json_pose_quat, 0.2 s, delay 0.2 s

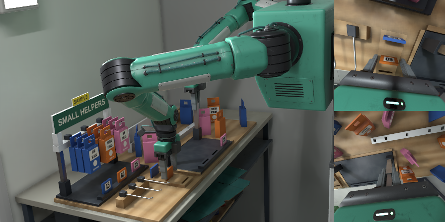R 523 -211 170, 1 1 -100, 0 -100 -1, 16. L 458 169 52, 1 0 -100, 2 -100 0, 66. Base. Camera -272 1444 724, 47 -83 -29, -88 -47 -8
{"right": {"position": [0.523, -0.211, 0.170], "rotation": [0.003, -1.000, 0.002, -0.004], "gripper": 0.016}, "left": {"position": [0.458, 0.169, 0.052], "rotation": [0.002, 1.000, 0.011, 0.003], "gripper": 0.066}, "base": [0.000, 0.000, 0.000]}

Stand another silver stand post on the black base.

{"right": {"position": [0.523, -0.210, 0.169], "rotation": [0.002, -1.000, 0.002, -0.003], "gripper": 0.036}, "left": {"position": [0.458, 0.169, 0.050], "rotation": [0.002, 1.000, 0.015, 0.002], "gripper": 0.046}}
